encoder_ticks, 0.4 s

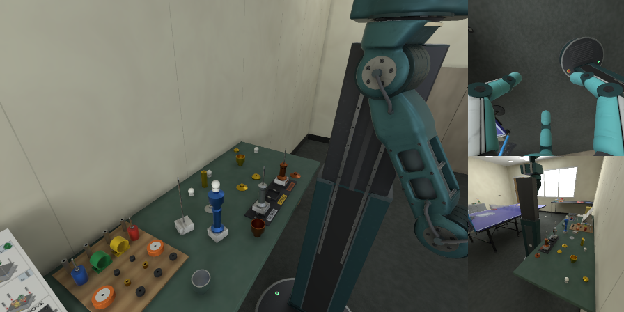R joints -68 29 119 -18 -109 -165, 273 385 326, 0 0 -100, -76 -65 0, 92, tips 0 -54 152, 47 27 152, -47 27 152. Torso joints 804. Base. Camera 667 -18 697, -75 -46 -47, -53 85 1
1274,2373,3400,1838,803,175,92,0,-54,152,47,27,152,-47,27,152,804,0,0,2048

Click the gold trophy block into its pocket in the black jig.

1270,2372,3403,1834,801,175,92,0,-55,152,47,28,152,-47,27,152,804,18,0,2047
